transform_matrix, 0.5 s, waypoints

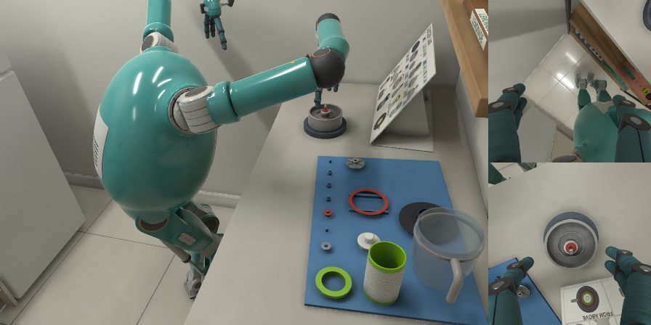R 531 -112 130, 0 -1 -100, 82 57 -1, 109, tips 0 -64 146, 12 62 147, -12 62 146. L 287 236 278, 0 0 -100, 0 -100 0, 126, tips 0 75 145, 12 -74 147, -12 -74 147. Base. Camera -142 -1112 767, 27 75 -60, 91 -40 -9
right matrix: -0.567 0.823 -0.003 0.531 0.823 0.567 -0.006 -0.112 -0.003 -0.006 -1.000 0.130; gripper: 0.109; thumb: 0.000 -0.064 0.146; index: 0.012 0.062 0.147; middle: -0.012 0.062 0.146
left matrix: 1.000 0.001 0.000 0.287 0.001 -1.000 -0.001 0.236 0.000 0.001 -1.000 0.278; gripper: 0.126; thumb: 0.000 0.075 0.145; index: 0.012 -0.074 0.147; middle: -0.012 -0.074 0.147
base: 0.000 0.000 0.000

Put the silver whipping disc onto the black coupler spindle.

right matrix: -0.567 0.824 -0.003 0.526 0.824 0.567 -0.006 -0.137 -0.003 -0.005 -1.000 0.150; gripper: 0.074; thumb: 0.000 -0.051 0.145; index: 0.012 0.039 0.140; middle: -0.012 0.039 0.138
left matrix: 1.000 0.001 0.001 0.288 0.001 -1.000 0.001 0.236 0.001 -0.001 -1.000 0.278
